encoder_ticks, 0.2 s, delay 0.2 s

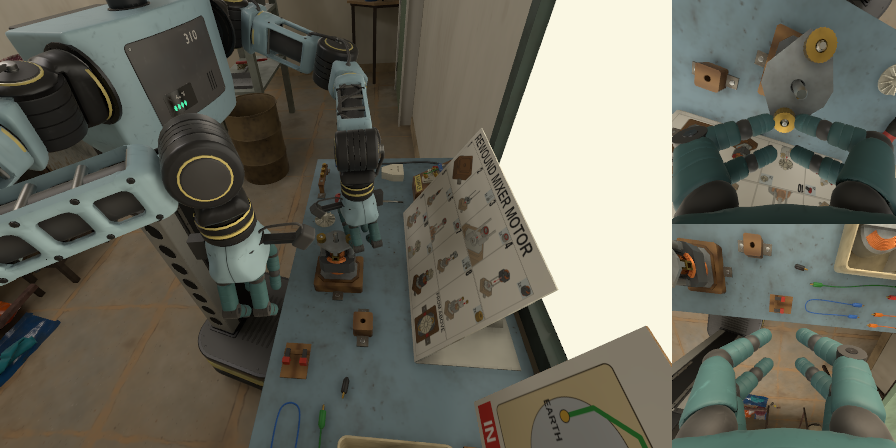R joints 74 75 -71 121 -92 95 -66, 403 -299 251, 0 0 -100, 37 -93 1, 24, tips 19 -20 131, 19 20 131, -19 21 131, -19 -20 131. L joints 73 2 -90 70 74 -84 15, 469 -53 126, 0 0 -100, -58 81 1, 15, tips 18 16 110, 19 -15 109, -19 -14 109, -19 14 109. Torso joints 777. Base. Camera 611 -478 619, -29 65 -70, 94 34 -7
2889,2897,1239,3426,997,3129,1300,24,19,-20,131,19,20,131,-19,21,131,-19,-20,131,2880,2073,1029,2848,2893,1088,2214,15,18,16,110,19,-15,109,-19,-14,109,-19,14,109,777,0,0,2048

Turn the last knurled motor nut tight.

2889,2897,1239,3427,997,3129,1300,24,19,-20,130,19,20,131,-19,21,131,-19,-21,131,2907,2022,988,2791,2928,1119,1501,13,18,15,110,19,-14,109,-19,-14,109,-19,14,109,777,0,0,2048
